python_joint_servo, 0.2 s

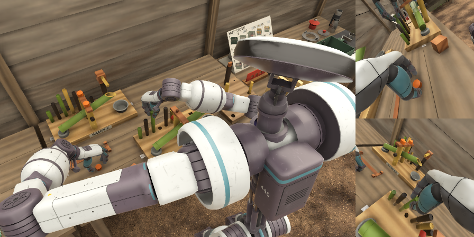R joints 55 13 -63 109 21 -88 44, 586 176 968, 1 -1 -100, 90 44 1, 11, tips 22 40 153, 30 70 155, 5 73 154. L joints 49 80 -71 93 123 -42 -80, 497 499 820, -1 -1 -100, -42 91 0, 47, tips 22 -24 153, 30 -91 155, 6 -92 154. Torso joints 552. Base. Camera -297 423 1985, 60 -26 -76, -39 -92 1
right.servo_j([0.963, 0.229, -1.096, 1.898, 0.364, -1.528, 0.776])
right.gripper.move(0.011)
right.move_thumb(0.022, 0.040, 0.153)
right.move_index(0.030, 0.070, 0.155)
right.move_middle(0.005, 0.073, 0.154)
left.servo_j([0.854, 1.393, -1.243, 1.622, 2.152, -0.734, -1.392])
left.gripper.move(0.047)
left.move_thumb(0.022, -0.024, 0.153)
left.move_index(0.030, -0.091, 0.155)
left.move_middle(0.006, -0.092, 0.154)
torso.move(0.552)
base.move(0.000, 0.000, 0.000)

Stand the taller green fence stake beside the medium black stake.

right.servo_j([0.963, 0.229, -1.096, 1.899, 0.364, -1.529, 0.776])
right.gripper.move(0.000)
right.move_thumb(0.024, 0.055, 0.149)
right.move_index(0.030, 0.062, 0.152)
right.move_middle(0.006, 0.067, 0.152)
left.servo_j([0.847, 1.375, -1.257, 1.603, 2.150, -0.717, -1.402])
left.move_middle(0.006, -0.091, 0.154)
